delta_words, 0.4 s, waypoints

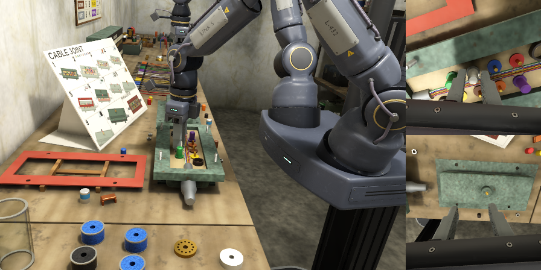R -71 209 1182, 0 100 0, -24 0 97, 46. L -30 353 797, 0 100 0, 28 0 96, 23. Base. Camera 427, 4 38 92, 100 -9 0

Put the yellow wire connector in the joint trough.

R left 24 down 20 away 38 ccw 6 close 20 L right 3 up 39 near 9 ccw 1 B500500500
